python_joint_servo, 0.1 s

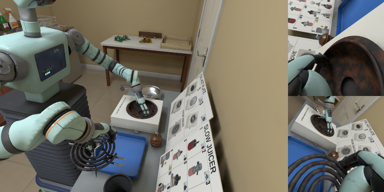R joints 39 71 -17 101 124 -87 -7, 487 -305 983, 0 2 -100, 49 87 1, 56, tips 13 5 105, 17 79 107, 4 69 105. L joints 42 34 -38 99 64 -78 18, 529 102 825, 12 12 -99, -63 78 2, 81, tips 12 27 92, 18 -109 91, 4 -108 92. Torso joints 238. Camera 679 -607 1398, -16 82 -55, 98 22 3
right.servo_j([0.680, 1.247, -0.301, 1.768, 2.171, -1.524, -0.120])
right.gripper.move(0.056)
right.move_thumb(0.013, 0.005, 0.105)
right.move_index(0.017, 0.079, 0.107)
right.move_middle(0.004, 0.069, 0.105)
left.servo_j([0.742, 0.602, -0.656, 1.731, 1.110, -1.367, 0.318])
left.gripper.move(0.081)
left.move_thumb(0.012, 0.027, 0.092)
left.move_index(0.018, -0.109, 0.091)
left.move_middle(0.004, -0.108, 0.092)
torso.move(0.238)

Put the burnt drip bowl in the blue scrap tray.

right.servo_j([0.683, 1.248, -0.303, 1.769, 2.171, -1.526, -0.118])
right.gripper.move(0.041)
right.move_thumb(0.014, 0.018, 0.104)
right.move_index(0.017, 0.070, 0.108)
left.servo_j([0.752, 0.608, -0.654, 1.743, 1.126, -1.387, 0.332])
left.move_thumb(0.013, 0.037, 0.082)
left.move_index(0.018, -0.112, 0.088)
left.move_middle(0.004, -0.114, 0.088)
